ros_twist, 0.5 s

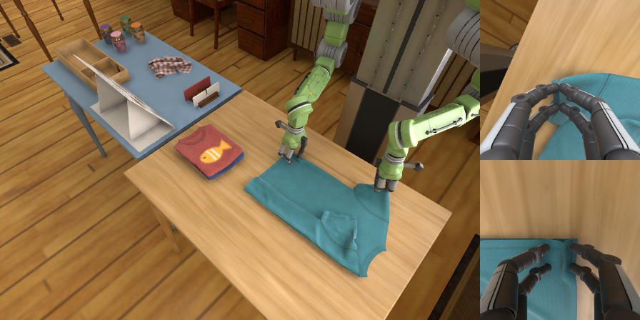R 254 -151 19, 0 0 -100, -100 0 0, 29, tips 18 -23 146, 18 23 147, -18 23 147, -18 -23 147. L 174 184 51, 1 9 -100, 87 48 5, 0, tips 18 5 147, 18 -9 147, -18 -7 147, -18 6 147. Base. Camera 934 279 972, -43 -46 -78, -70 71 -4

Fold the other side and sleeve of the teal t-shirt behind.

right_twist: {linear: {x: 0.001, y: 0.000, z: -0.007}, angular: {x: 0.00, y: 0.00, z: 0.00}}
right_gripper: {position: 0.022}
right_thumb: {thumb_x: 0.000, thumb_y: 0.007, thumb_z: 0.000}
right_index: {index_x: 0.000, index_y: -0.008, index_z: 0.001}
right_middle: {middle_x: 0.000, middle_y: -0.009, middle_z: 0.000}
right_ring: {ring_x: 0.000, ring_y: 0.009, ring_z: -0.001}
left_twist: {linear: {x: -0.001, y: 0.000, z: 0.000}, angular: {x: 0.00, y: 0.00, z: 0.00}}
left_gripper: {position: 0.000}
left_thumb: {thumb_x: 0.000, thumb_y: 0.000, thumb_z: 0.000}
left_index: {index_x: 0.000, index_y: 0.000, index_z: 0.000}
left_middle: {middle_x: 0.000, middle_y: 0.000, middle_z: 0.000}
left_ring: {ring_x: 0.000, ring_y: 0.000, ring_z: 0.000}
cmd_vel: {linear: {x: 0.000, y: 0.000}, angular: {z: 0.000}}
